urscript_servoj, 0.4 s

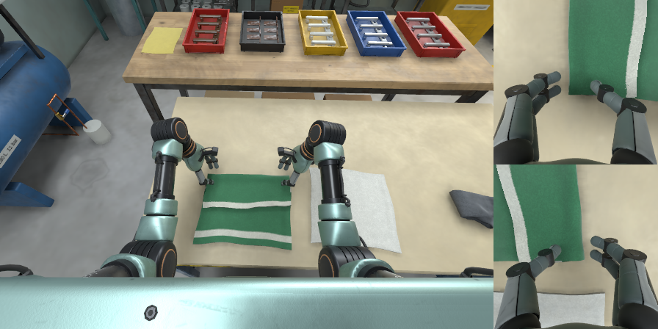R joints 13 -5 93 14 -103 8, 496 -129 844, 4 33 -94, 100 -6 2, 44, tips 0 -31 146, 12 30 147, -12 30 147. L joints 15 -6 90 14 -104 2, 499 122 843, 1 -34 -94, -100 5 -2, 44, tips 0 31 145, 12 -30 147, -12 -30 146. Torso joints 762. Base. Head 0 58. Camera 122 0 1509, 53 0 -85, 0 -100 0
servoj([0.2350, -0.0947, 1.6153, 0.2463, -1.7972, 0.1344]) # right
rq_move(166) # right
set_thumb([0.000, -0.031, 0.146]) # right
set_index([0.012, 0.030, 0.147]) # right
set_middle([-0.012, 0.030, 0.147]) # right
servoj([0.2675, -0.1039, 1.5654, 0.2529, -1.8084, 0.0388]) # left
rq_move(165) # left
set_thumb([0.000, 0.031, 0.145]) # left
set_index([0.012, -0.030, 0.147]) # left
set_middle([-0.012, -0.030, 0.146]) # left
set_torso([0.762])
set_base([0.000, 0.000, 0.0000])
set_head([0.0010, 1.0129])

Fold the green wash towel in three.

servoj([0.2237, -0.1159, 1.5462, 0.1742, -1.7102, 0.1165]) # right
rq_move(165) # right
set_middle([-0.012, 0.029, 0.146]) # right
servoj([0.2569, -0.1186, 1.4901, 0.2016, -1.7243, -0.0021]) # left
